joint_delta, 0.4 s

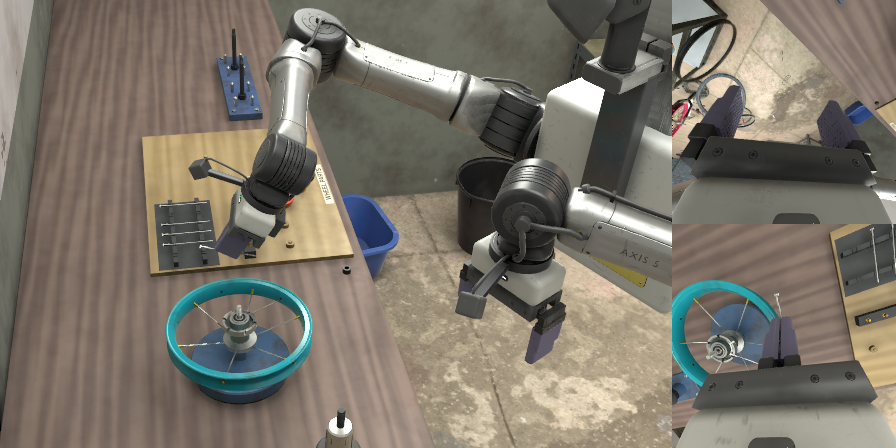R joints 116 51 -115 105 -104 82 92, 575 -330 997, 38 -30 -88, -61 -79 0, 0. L joints 122 32 -98 94 118 -97 62, 500 136 1140, 0 0 -100, 0 -100 0, 94. Torso joints 223. Base. Camera 1157 561 1830, -54 -60 -60, -77 64 5

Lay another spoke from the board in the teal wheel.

R495356508483484564671500 B500500500
